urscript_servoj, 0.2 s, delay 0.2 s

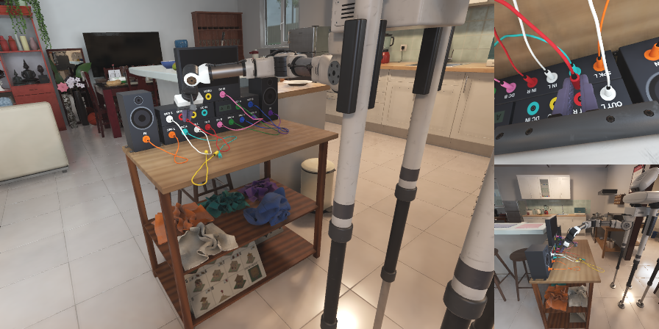R joints 19 91 -94 79 62 -73 68, 918 209 930, 53 -2 -85, 4 100 0, 12. Torso joints 656. Base. Camera -242 671 1209, 77 -51 -39, -57 -82 -5
servoj([0.3253, 1.5850, -1.6335, 1.3846, 1.0767, -1.2779, 1.1932])
rq_move(227)
set_torso([0.656])
set_base([0.000, 0.000, 0.0000])

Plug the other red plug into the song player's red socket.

servoj([0.3190, 1.5682, -1.6309, 1.3369, 1.0742, -1.2312, 1.1162])
rq_move(254)
set_base([0.000, 0.000, -0.0001])
